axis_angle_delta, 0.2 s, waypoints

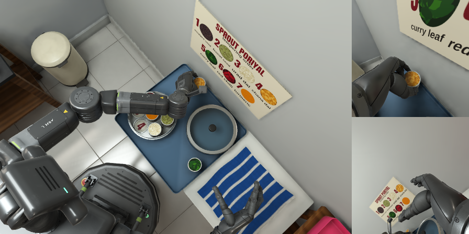R 375 -399 299, 82 56 13, 53 -82 23, 96, tips 15 -12 123, 21 106 124, 4 106 125, -13 107 122, -28 104 102. L 704 -142 63, 42 -42 -81, -71 -70 0, 30, tips 15 -16 124, 15 -77 125, 7 -44 69, -10 -40 61, -21 -40 55. Camera 322 -226 1064, 21 10 -97, 46 -89 1

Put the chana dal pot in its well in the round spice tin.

right position: 0.0 0.0 0.0; rotation: -0.49 -0.87 -0.02 0.1
left position: -0.8 0.5 3.2; rotation: 0.23 0.15 -0.96 0.2; gripper: 1.5; thumb: 0.1 -2.1 -0.4; index: 0.2 2.1 -0.4; middle: 0.0 0.0 -0.2; ring: 0.0 0.0 -0.2; little: 0.0 0.0 -0.1
